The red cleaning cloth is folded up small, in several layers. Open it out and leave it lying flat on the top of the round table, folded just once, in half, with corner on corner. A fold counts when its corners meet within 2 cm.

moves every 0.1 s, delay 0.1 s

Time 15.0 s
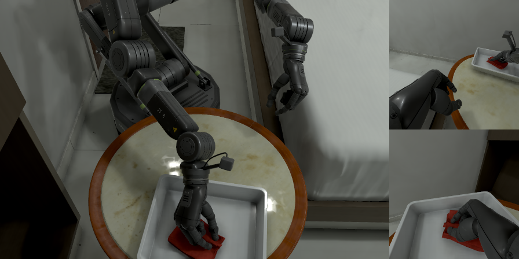C548 R508683329546581464437501422002t515535625i516560626m506543574r490540566l478539560e458627430 L556658414448581474449495586010t515472625i515436625m506456574r490459566l479461559e564631526

Rt500503499i500496499
Rt500508497i501490497m500500499r500500498l501500499
Rt501513495i502485495m500500497r500500497l501500497
Rt501515495i503484495
Rt500514495m500500497r500500497l501500497
Ri502487495m500500497r500500497l501500497
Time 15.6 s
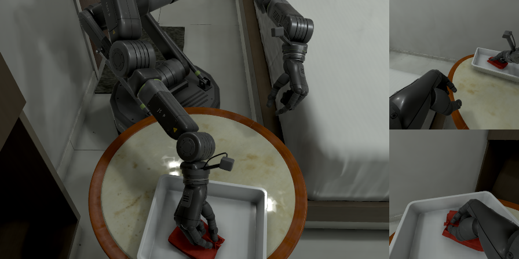C548 R508683329546581464437502422000t517539624i516557625m506544572r490540564l479539557e458627430 L556658414448581474449495586010t515472625i515436625m506456574r490459566l479461559e564631526

Rm500500497
Rm500500497r500500497l500500498
Rm500500497l500500498
Rm500500497r500501497l500500498
R499501503m500500497l500501498
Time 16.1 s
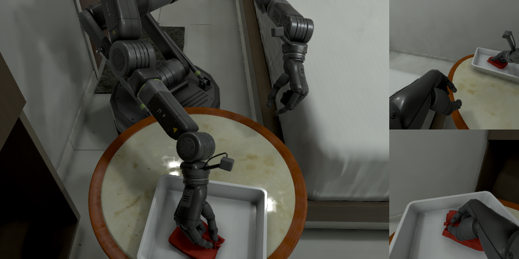C548 R508683329546581465437502422000t517539624i517556625m506544567r490540560l479539554e458627430 L556658414448581474449495586010t515472625i515436625m506456574r490459566l479461559e564631526

R497490505m500500497r500501498
R494476506m500501498
R492464507m500501498r499501498l500501499e478507501
R490458509e477504500
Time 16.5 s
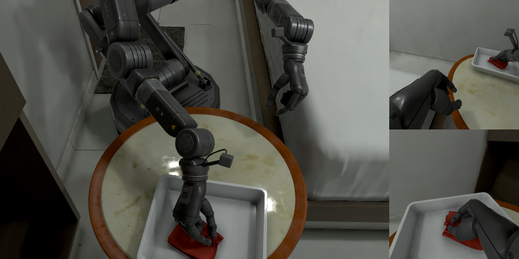C548 R506677330546582465437502422000t516539624i517556625m506544564r490541557l479540552e452630431 L556659414448581474449495586010t515472625i515436625m506456574r490459566l479461559e564631526

R489458511r500501499l500501499e478503500
R488456511r500502499
R488456511
R489454511500499500500
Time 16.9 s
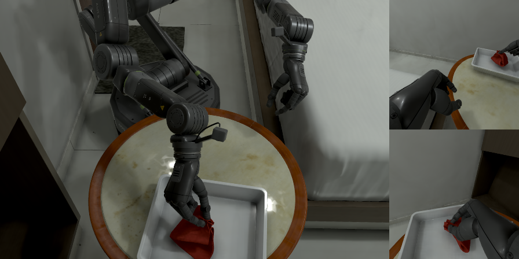C548 R502662334546582465437502422000t516539624i517556625m506545563r490542556l478541551e445631431 L556658414448581474449495586010t515472625i515436625m506456574r490459566l479461559e564631526

R491454510499494500500
R493455509497489499500
R493454508496486499500e475490492
R494454508497485499500
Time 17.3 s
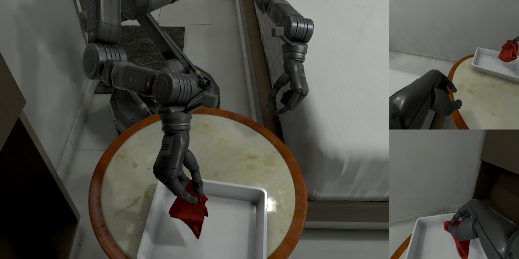C548 R499644338549581467443501418000t516539624i517556625m506545563r490543556l478541551e438630430 L556658414448581474449495586010t515472625i515436625m506456574r490459566l479461559e564631526

R495455509497485499500
R495459512497485499500
R493466519497484500500
R490474525498483500500
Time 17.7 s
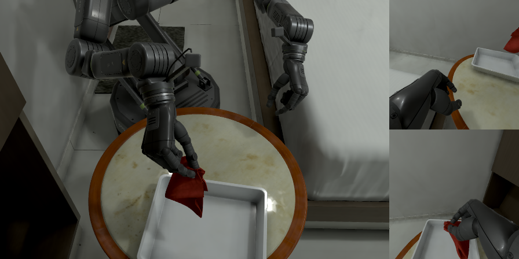C548 R496626342556579474462497408000t517539624i517556625m506545563r490543556l478541551e428625427 L556658414448581474449495586010t515472625i515436625m506456574r490459566l479461559e564631526

R488485533499483500500
R487492539500483499500
R487497543501482499500
R487497543501482500500
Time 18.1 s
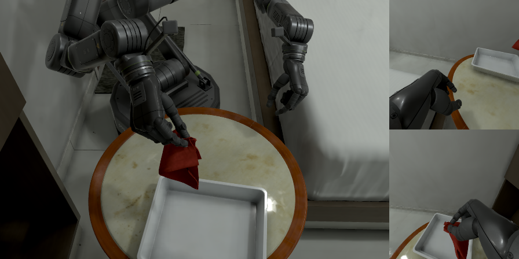C548 R492619355561578487485495401000t517539624i517556625m506545563r490543556l478541551e415624430 L556658414448581474449495586010t515472625i515436625m506456574r490459566l479461559e564631526

R487497543500482500500
R487498543500482500500
R487500541500482500500
R487501538500483500500
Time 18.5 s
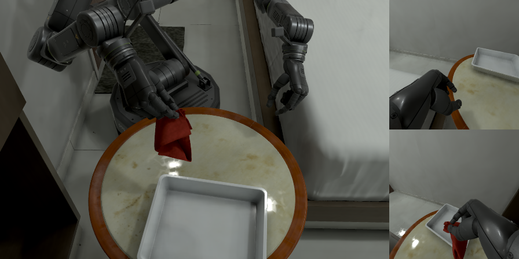C548 R487618373562579503510495401000t517539624i517556625m506545563r490543556l478541551e402624438 L556658414448581474449495586010t515472625i515436625m506456574r490459566l479461559e564631526

R487504533501488500500
R488508528
R488512524
R488513520
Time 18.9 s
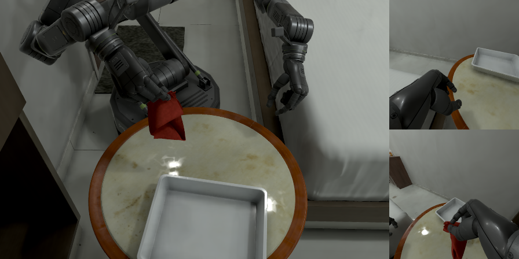C548 R481620387560579513527496404000t517539624i517556625m506545563r490543556l478541551e394626447 L556658414448581474449495586010t515472625i515436625m506456574r490459566l479461559e564630526

R492508512
hold
R500499501500499500500
hold
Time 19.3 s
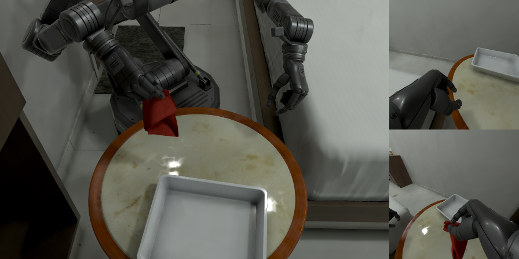C548 R478624392561578513526496404000t517539624i517556625m506545563r490543556l478541551e392629455 L556658414448581474449495586010t515472625i515436625m506456574r490459566l479461559e564630526

R500499501
hold
hold
hold
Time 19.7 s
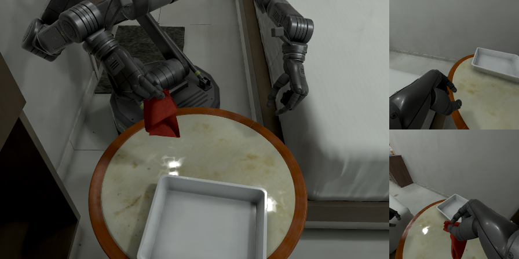C548 R478624392560578514527496404000t517539624i517556625m506545563r490543556l478541551e392629455 L556658414448581474449495586010t515472625i515436625m506456574r490459566l479461559e564630526

hold
hold
hold
hold
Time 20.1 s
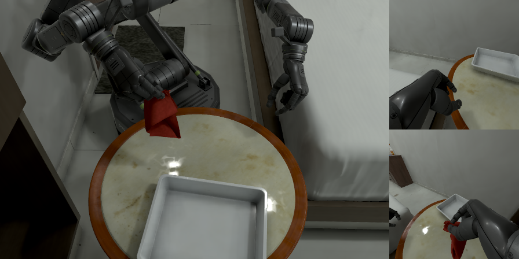C548 R478624392560578514527496404000t517539624i517556625m506545563r490543556l478541551e392629455 L556658414448581474449495586010t515472625i515436625m506456574r490459566l479461559e564630526

hold
hold
hold
hold
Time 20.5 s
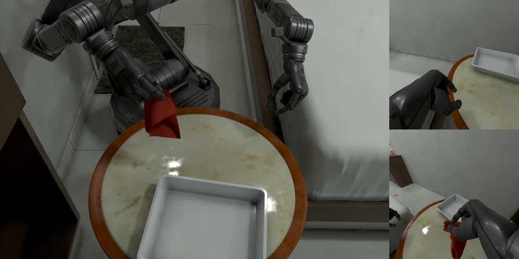C548 R478624392560578514527496404000t517539624i517556625m506545563r490543556l478541551e392629454 L556658414448581474449495586010t515472625i515436625m506456574r490459566l479461559e564630526

hold
R502498502 L499497501
R509495502500495500500 L491489499496501504500
R518491503500489500500 L483481496493501509500
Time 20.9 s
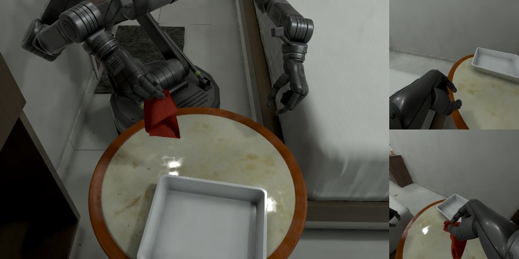C548 R478624392560578514527496404000t517539624i517556625m506545563r490543556l478541551e392629454 L556658414448581474449495586010t515472625i515436625m506456574r490459566l479461559e564630526

R523489503500486500500 L478477495491502512500
R524488504500485500500 L477475494491502512500
R524488504499486499500 L478476495491502511500
R523488504499486499500 L477476495491502511500
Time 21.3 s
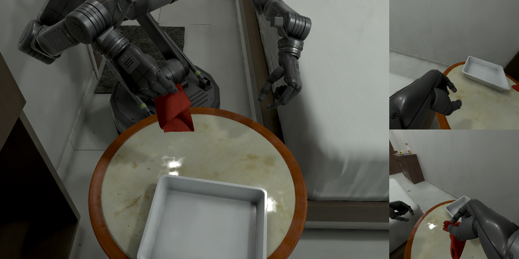C548 R487621394557579525544497410000t517539624i517556624m506545563r490543556l478541551e394624445 L547650412437570467451498587010t515472625i515436625m506456574r490459566l479461559e561633527

R524489504500486500500 L477476495491502512500e499501500
R523488503500486500500 L477477495491502512500e501499499
R523488504500486500500 L479477495491502512500e496501498
R523488504500486500500 L477476495491502512500
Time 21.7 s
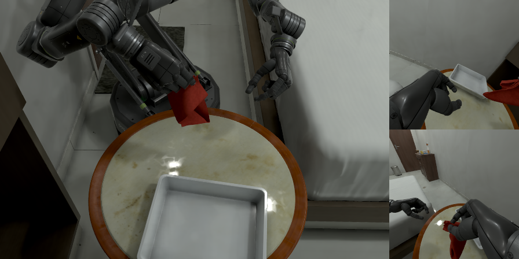C548 R497616395550578537563496422000t517539624i517556624m506545563r490543556l478541551e401619432 L536639409425552460454502589010t515472625i515436625m506456574r490459566l479461559e559634526

R524489504500486500500 L476476495491502511500
R523489504500487499500 L478479495492502510500e491503495
R515493503500492499500 L486485497494501507500e497500497
hold
